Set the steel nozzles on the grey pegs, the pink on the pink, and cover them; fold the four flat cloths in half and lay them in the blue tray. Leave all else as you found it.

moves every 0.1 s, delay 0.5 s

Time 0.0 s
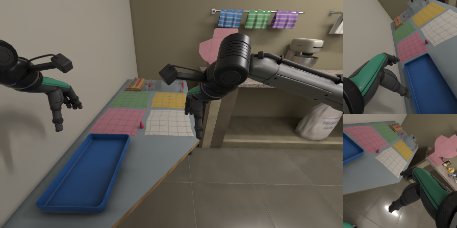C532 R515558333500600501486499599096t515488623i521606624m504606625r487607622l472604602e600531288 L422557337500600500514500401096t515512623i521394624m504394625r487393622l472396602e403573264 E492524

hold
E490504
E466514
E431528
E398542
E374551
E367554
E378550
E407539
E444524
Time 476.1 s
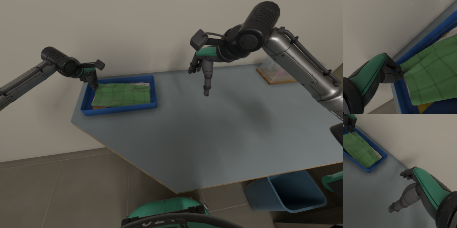C552 R522571342492600498470499595096t515488623i521604625m504606625r487606622l472604602e603559284 L414605368493600499513500401000t510457625i517450625m506456566r490460559l479460554e392557264 E491546

L500495501r499499499
L500495501r499499499
L500495501
L500495501r500499499
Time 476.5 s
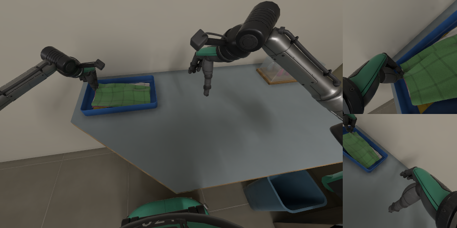C552 R522571342492600498470499595096t515488623i521604625m504606625r487606622l472604602e603559284 L414605368493600499513500401000t510457625i517450625m506455563r490459557l478459552e392556264 E491546

L500497500
L500498500
hold
hold
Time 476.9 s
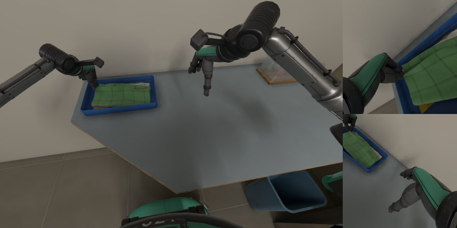C552 R522571342492600498470499595096t515488623i521604625m504606625r487606622l472604602e603559284 L414603369493600499513500401000t510457625i517450625m506455563r490458556l478458551e392556265 E491546

hold
hold
hold
hold
hold
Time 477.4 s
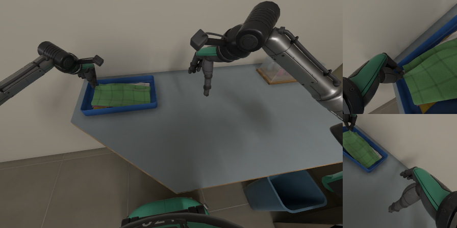C552 R522571342492600498470499595096t515488623i521604625m504606625r487606622l472604602e603559284 L414602369493600499513500401000t510457625i517450625m506455563r490457556l478458551e392556265 E491546

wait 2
L500498500
L500497500
L501495501
L501494501
L501492501
L501492501
L502491501
L502492502
L501492502
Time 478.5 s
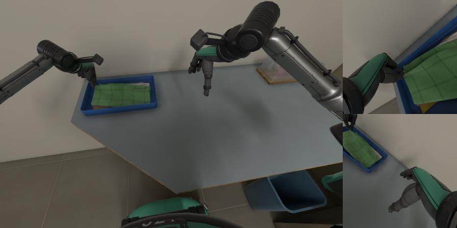C552 R522571342492600498470499595096t515488623i521604625m504606625r487606622l472604602e603559284 L414600369493600499513500401000t510457625i517450625m506455563r490457556l478458551e392555265 E491546

L501493501
L501492501
L501493501
L501494501
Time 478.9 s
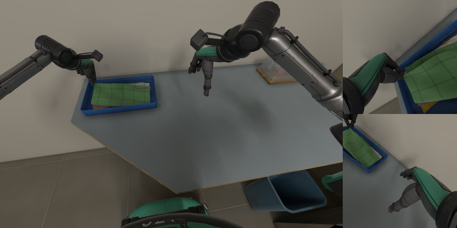C552 R522571342492600498470499595096t515488623i521604625m504606625r487606622l472604602e603559284 L415597370493600499513500401000t510457625i517450625m506455563r490457556l478458551e392554266 E491546

L501495501
L501495501
L500496500
L500497500
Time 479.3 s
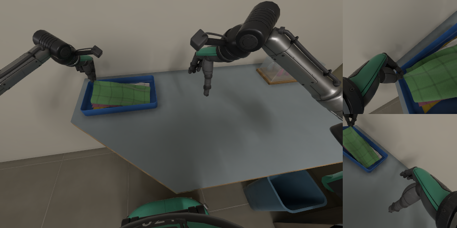C552 R522571342492600498470499595096t515488623i521604625m504606625r487606622l472604602e603559284 L415595371493600499513500401000t510457625i517450625m506455563r490457556l478458551e393554267 E491546

L500498500
hold
hold
hold
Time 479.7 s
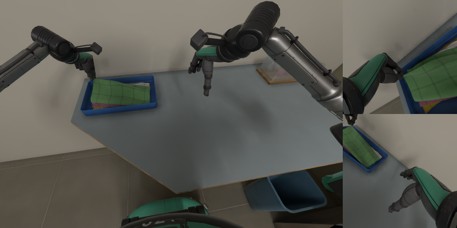C552 R522571342492600498470499595096t515488623i521604625m504606625r487606622l472604602e603559284 L415593371493600499513500401000t510457625i517450625m506455563r490457556l478458551e393553268 E491546

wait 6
L500500501
L499501502
L499502503
L498503504
L498505505
L498506506
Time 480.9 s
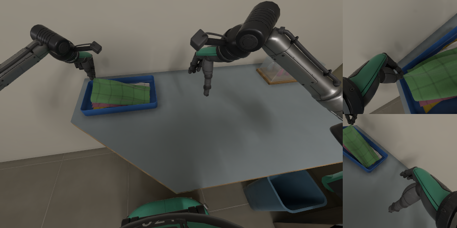C552 R522571342492600498470499595096t515488623i521604625m504606625r487606622l472604602e603559284 L415592371493600499513500401000t510457625i517450625m506455563r490457556l478458551e393553268 E491546

L498506506
L498506506
L497506505
L497507504
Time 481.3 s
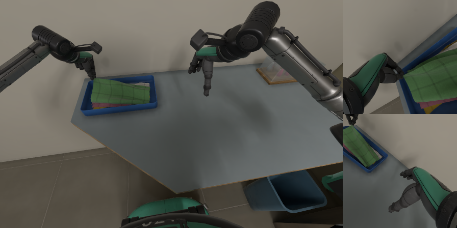C552 R522571342492600498470499595096t515488623i521604625m504606625r487606622l472604602e603559284 L415594373493600499513500401000t510457625i517450625m506455563r490457556l478458551e394553269 E491546

L498507504
L498507504
L498506504
L498506503e501498503
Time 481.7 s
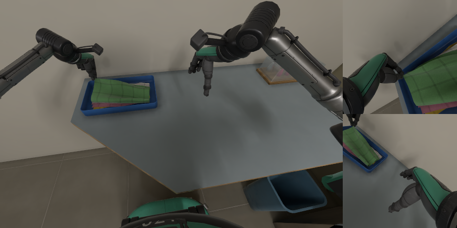C552 R522571342492600498470499595096t515488623i521604625m504606625r487606622l472604602e603559284 L414596375493600499513500401000t510457625i517450625m506455563r490457556l478458551e395553270 E491546

L499505503
L498504503
L499504502
L499504501
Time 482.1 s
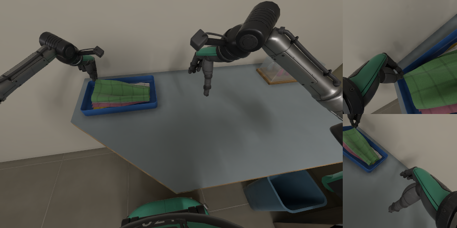C552 R522571342492600498470499595096t515488623i521604625m504606625r487606622l472604602e603559284 L413599377493600499513500401000t510457625i517450625m506455563r490457556l478458551e397554271 E491546

L500502501
L500501501
hold
L500500500
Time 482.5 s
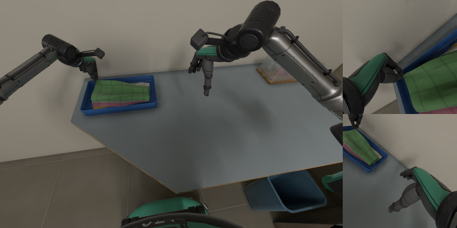C552 R522571342492600498470499595096t515488623i521604625m504606625r487606622l472604602e603559284 L412601378493600499513500401000t510457625i517450625m506455563r490457556l478458551e398554272 E491546

hold
hold
hold
hold
hold
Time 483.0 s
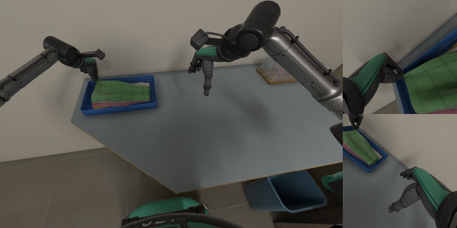C552 R522571342492600498470499595096t515488623i521604625m504606625r487606622l472604602e603559284 L412602378493600499513500401000t510457625i517450625m506455563r490457556l478458551e398554272 E491546

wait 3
L500501500
L501501499
L503502499
L504502499
L504503499
L504502499
L503502499
hold
hold
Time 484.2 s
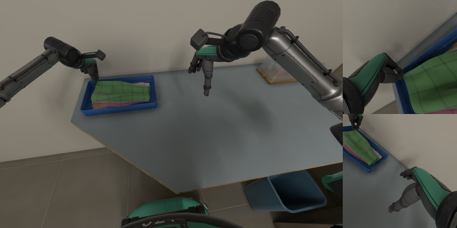C552 R522571342492600498470499595096t515488623i521604625m504606625r487606622l472604602e603559284 L413603378493600499513500401000t510457625i517450625m506455563r490457556l478458551e398554272 E491546

hold
hold
L500499499t506486496i502512495
L500499498t506491497i501508497m500501504r500501502l500501501
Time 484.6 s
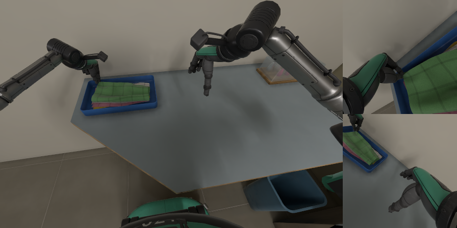C552 R522571342492600498470499595096t515488623i521604625m504606625r487606622l472604602e603559284 L414604378493600499513500401000t510457625i517450625m506455563r490457556l478458551e398555272 E491546

L500498497t504502499i499497500m500500507r500502506l500501503
L500497497i498497500m500501510r500502509l501502507
L500496497t505508499i498490500l501502507
L500494498t505504500i498495500m500500505r500500504
L500492498t502508500i498492500m500500502r500500502
L500490498t500509500i499490500
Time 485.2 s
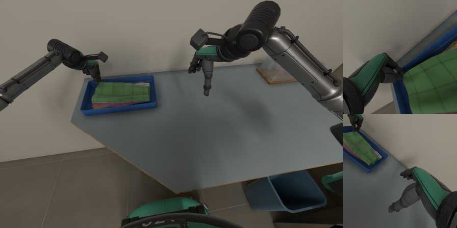C552 R522571342492600498470499595096t515488623i521604625m504606625r487606622l472604602e603559284 L414604377493600499513500401000t511458625i518450625m506456565r490458557l478459552e398555271 E491546

L501488498t499508500i499492500
L503486498
L506484497
L508484495
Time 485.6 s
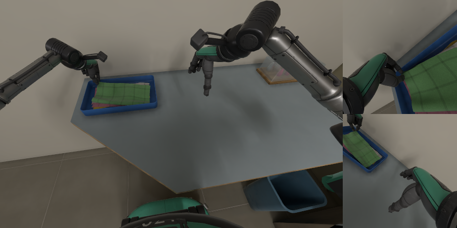C552 R522571342492600498470499595096t515488623i521604625m504606625r487606622l472604602e603559284 L414602377493600499513500401000t516464624i516442625m506456574r490460565l479461559e397555271 E491546

L511483494
L513485493
L515487493
L517489493
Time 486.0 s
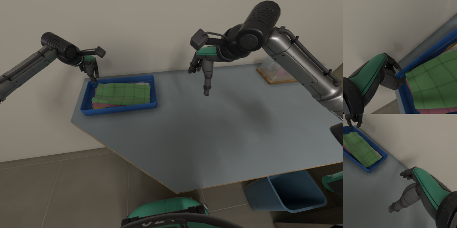C552 R522571342492600498470499595096t515488623i521604625m504606625r487606622l472604602e603559284 L415597376493600499513500401012t515472624i515434625m506456575r490460566l479461559e396553271 E491546

L518492493
L517495493
L513497494
L510498495
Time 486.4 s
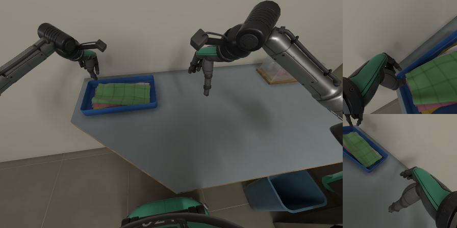C552 R522571342492600498470499595096t515488623i521604625m504606625r487606622l472604602e603559284 L420591373493600500513501401013t515473624i515434625m506456575r490460566l479461559e395552271 E491546

hold
hold
hold
hold
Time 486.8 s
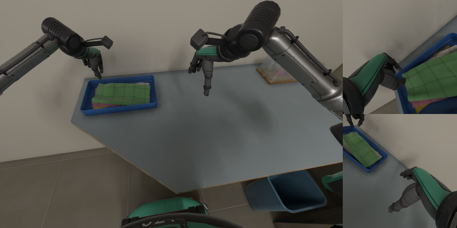C552 R522571342492600498470499595096t515488623i521604625m504606625r487606622l472604602e603559284 L427588371493600500513500401013t515473624i515434625m506456575r490460566l479461559e396552271 E491546

hold
hold
hold
hold
hold
